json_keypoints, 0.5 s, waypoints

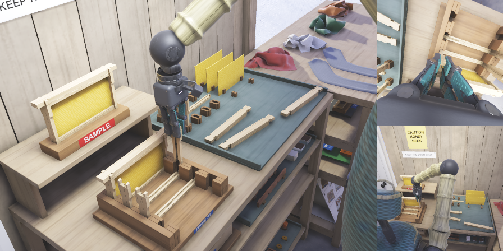R 653 62 1046, -1 0 -100, -1 100 0, 10. Base. Camera 83 707 1614, 53 -65 -55, -80 -60 -5
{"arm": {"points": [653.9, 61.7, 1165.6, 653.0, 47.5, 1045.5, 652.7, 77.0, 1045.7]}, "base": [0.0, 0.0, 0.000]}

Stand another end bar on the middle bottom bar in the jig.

{"arm": {"points": [654.4, 61.6, 1125.9, 653.6, 52.2, 1005.9, 653.3, 72.2, 1006.0]}, "base": [-0.1, 0.0, 0.000]}
